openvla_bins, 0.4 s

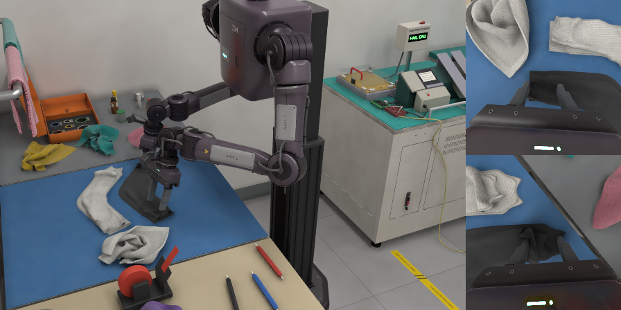R -303 24 1846, -21 84 49, 22 -45 87, 58. L -233 142 1579, -26 92 29, -65 -39 66, 56. Base. Camera 1744, -1 -86 -50

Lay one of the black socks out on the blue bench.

128 128 128 128 128 128 133 139 119 105 126 166 166 137 128 128 128
